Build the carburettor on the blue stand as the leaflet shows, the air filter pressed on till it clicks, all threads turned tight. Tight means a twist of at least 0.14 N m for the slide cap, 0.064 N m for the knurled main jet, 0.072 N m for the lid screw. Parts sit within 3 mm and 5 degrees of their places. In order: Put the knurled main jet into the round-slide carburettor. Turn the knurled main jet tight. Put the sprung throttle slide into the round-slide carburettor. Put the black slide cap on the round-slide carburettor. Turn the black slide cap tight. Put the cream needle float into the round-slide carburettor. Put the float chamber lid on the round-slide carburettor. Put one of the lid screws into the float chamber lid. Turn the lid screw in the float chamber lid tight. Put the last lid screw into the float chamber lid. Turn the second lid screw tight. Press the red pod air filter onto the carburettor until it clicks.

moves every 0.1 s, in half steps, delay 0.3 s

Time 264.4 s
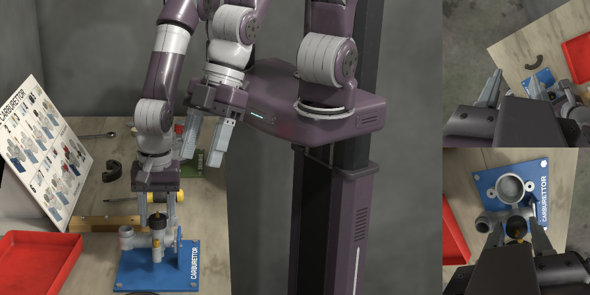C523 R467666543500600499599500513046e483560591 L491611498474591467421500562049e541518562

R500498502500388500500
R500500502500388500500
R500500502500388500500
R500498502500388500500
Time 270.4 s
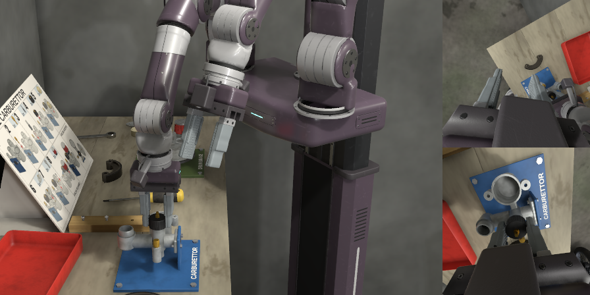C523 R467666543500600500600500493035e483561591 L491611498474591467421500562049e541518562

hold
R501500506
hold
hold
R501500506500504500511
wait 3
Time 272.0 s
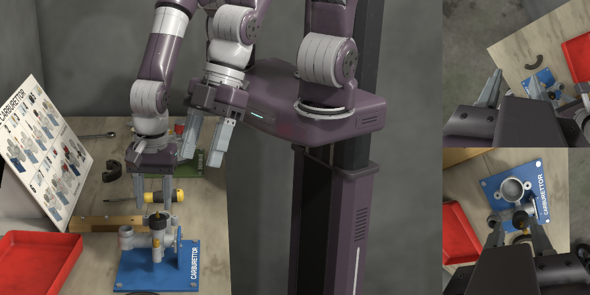C523 R464656546500600499600500490046e482553595 L492611498474591467421500562049e541518562

R436506596497508505500
R439506596497508505500
R440506598497510505500
R441508595497510505500
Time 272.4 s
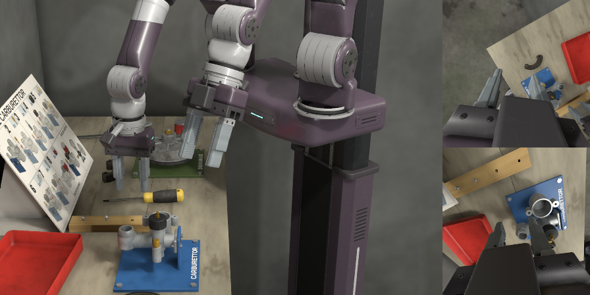C523 R450655563499600497599501485043e475546604 L491611498474591467421500562049e541518562

R442510599497512505496e459486544 Le500502500
R445510601499512504500
R448510604501514504495
R451510603503514503500
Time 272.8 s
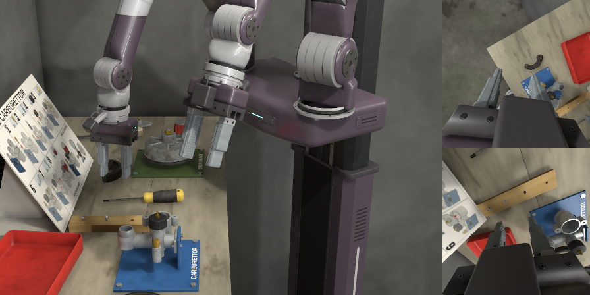C523 R438657583496600495597503478043e467542614 L491611498474591467421500562049e541518562

R456510604502514502500
R458510606504516499500
R461510609504518499500
R465512610504518499500
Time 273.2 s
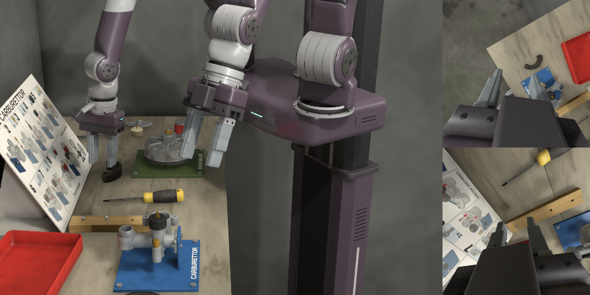C523 R427659605494600495595505468038e459540625 L491611498474591467421500562049e541518562

R470512611503516497496
R474510612503516497500
R476508612504518499500
R480508611504518499500
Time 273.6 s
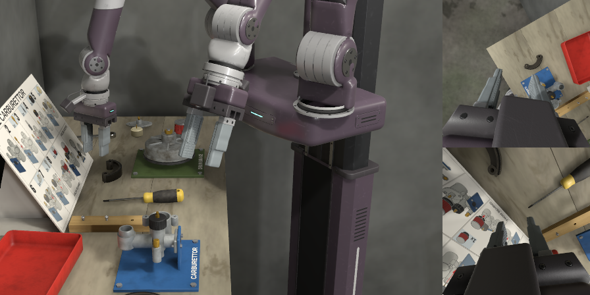C523 R419661627495600497590504457034e451541638 L491611498474591467421500562049e541518562

R482508613502518500500
R487508614502518502500
R491508615502518502497
R497508615504518501500
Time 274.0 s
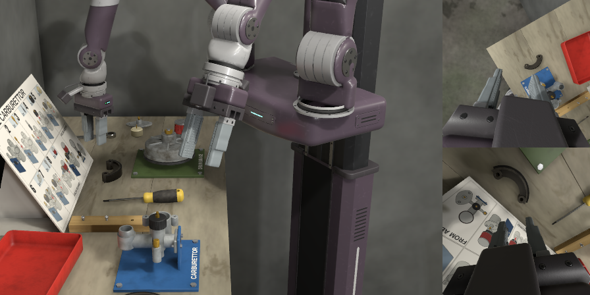C523 R414663651496600499584503446034e446543652 L491611499474591467421500562049e541518562

R503508614504516499500
R509508613502516500500
R515508613502516500497
R523510612502516498500
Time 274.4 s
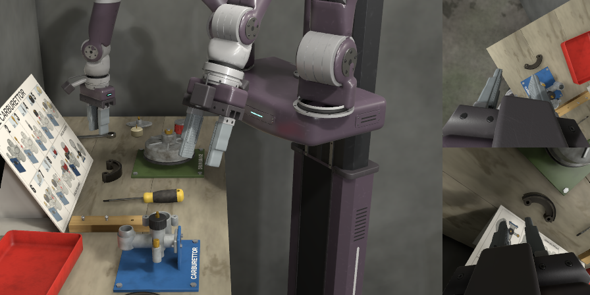C523 R413665672496600500577503437031e445545668 L491611499474591467421500562049e541518562

R528512608501516496500
R532512608501514496500
R536512605502514498500
R541514601502514498500
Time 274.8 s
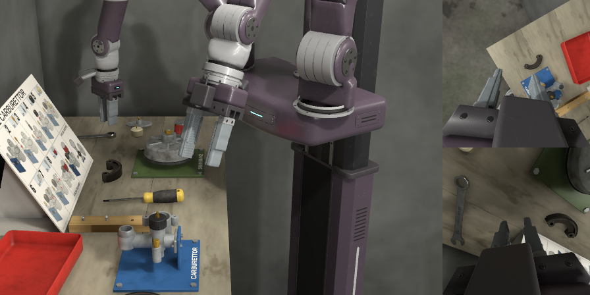C523 R416667695497600500570503428028e446547683 L491611499474591467421500562049e541518562

R544518597500512498497
R546520588500510498500
R541520575502510500500
R535516554502508500500
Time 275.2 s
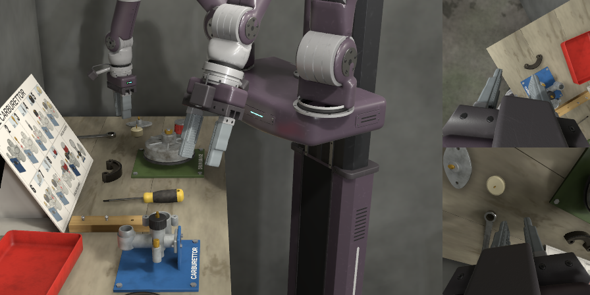C523 R423670717499600500562501421028e451551697 L491611499474591467421500562049e541518562

R523510532
R511504514
hold
hold
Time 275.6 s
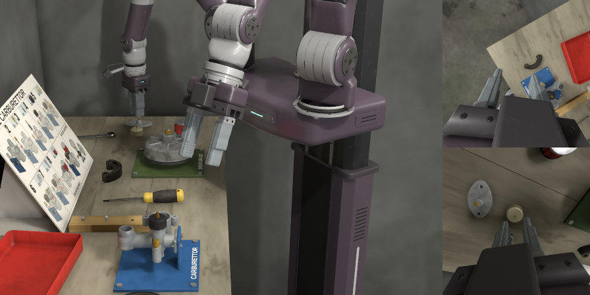C523 R432674733500600499556499417025e456556708 L491611499474591467421500562049e541518562

R502498498
hold
hold
R503498495
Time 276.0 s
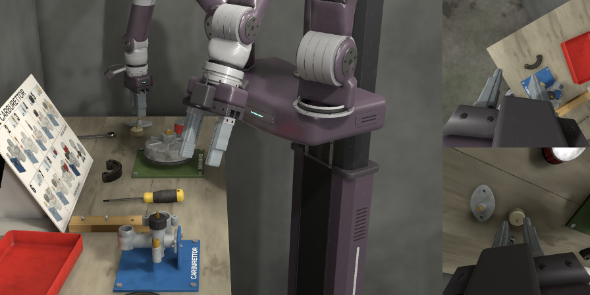C523 R433675734500600500556500417025e457557709 L491611499474591467421500562049e541518562

R505498493
hold
hold
hold
R493512497500498500500
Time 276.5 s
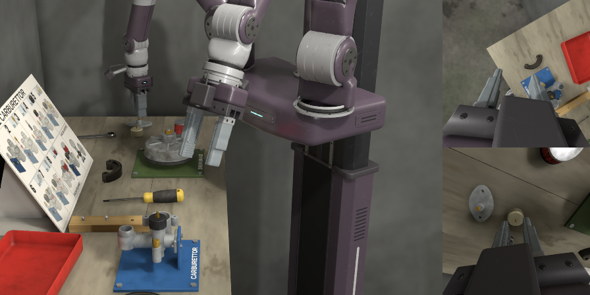C523 R433675734500600500556500417025e457557709 L491611499474591467421500562049e541518562

R489526496500496500500
R488534494500496500500
R491534496
R497528497
R499518496
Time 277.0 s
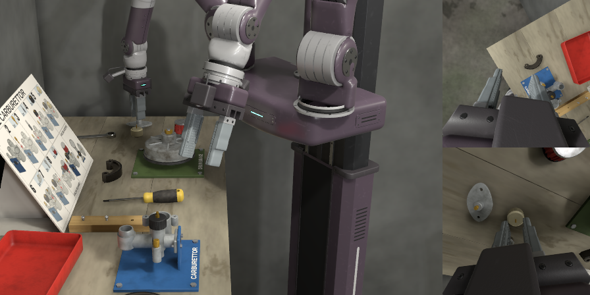C523 R432678733500600500557500418025e455560709 L491611499474591467421500562049e541518562

R502508498
hold
R502498500
hold
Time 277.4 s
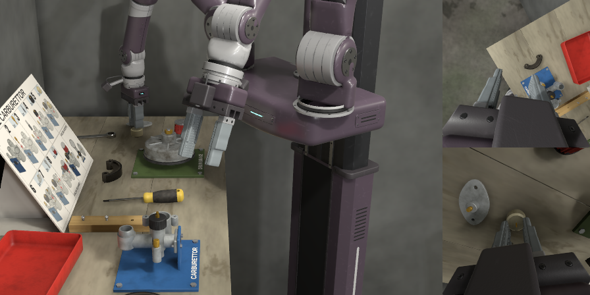C523 R430684733501600500558499418025e453565710 L491611499474591467421500562049e541518562

R502498500500498502475
hold
R502498498502500500500
hold
hold
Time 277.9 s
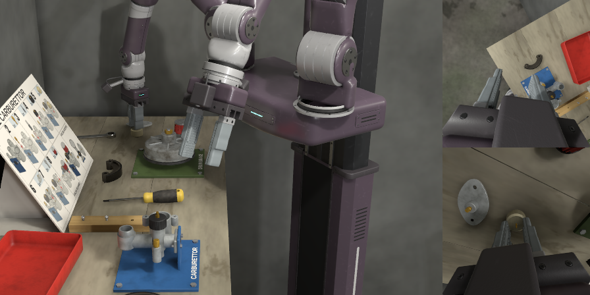C523 R430684733500600500558500418025e453565710 L491611499474591467421500562049e541518562

hold
R499474494500498500500
R492448483500494500500
R478434458500486500500
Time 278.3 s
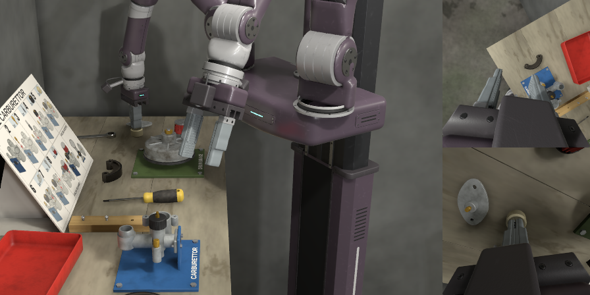C523 R430685732500600501558500419001e453565710 L491611499474591467421500562049e541518562

R468438431498480500500
R462450412498474500500
R464466402500470500500
R466480395500468500500
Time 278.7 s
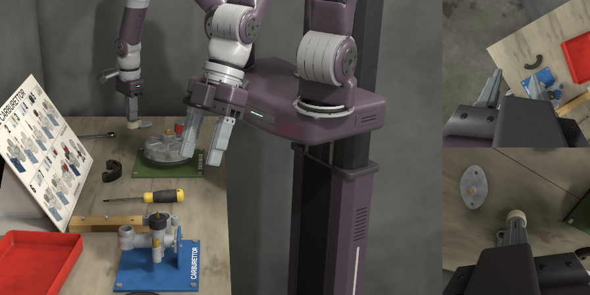C523 R428676728500600501562501422001e453558705 L491611499474591467421500562049e541518562

R471490390498468500500
R475494387498466500500
R479498388498466500500
R483498387498466500500
